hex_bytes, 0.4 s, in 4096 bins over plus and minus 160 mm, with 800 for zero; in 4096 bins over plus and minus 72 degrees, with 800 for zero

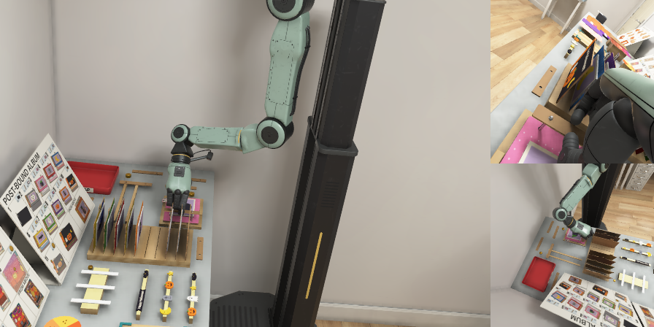R -92 1022 1577, 1 99 -12, -1 -12 -99, 6, tips 22 38 129, 24 71 130, 8 54 76, -14 51 67. Base. Camera 1071, 6 46 89, 99 -12 0

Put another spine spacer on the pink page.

8027F9854800800800FFF800800800800800800800800800800800800800800800
